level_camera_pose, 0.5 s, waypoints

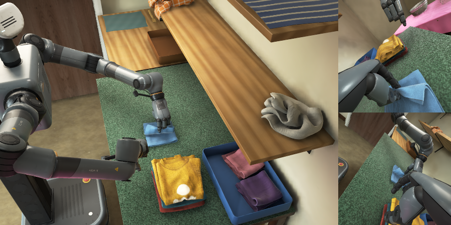R -130 940 742, 14 99 1, 3 -1 100, 28, tips 17 16 124, 26 77 125, 6 44 75, -13 40 67. L -56 1015 985, 3 100 -9, -36 10 93, 0, tips 14 -34 124, 24 -51 125, 6 -45 63, -14 -43 56. Base. Camera 1070, -1 68 73, 100 2 0
R468735435514599501503499600028t500500500i500500500m500500500r500500500 L486754496503600491464510593000t500500500i500500500m500500500r500500500 B500500500

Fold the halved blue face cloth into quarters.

R468735436514599500502499600028m500500499 L486754496503600492464508593001t504483495i498517493m500500501r500501501
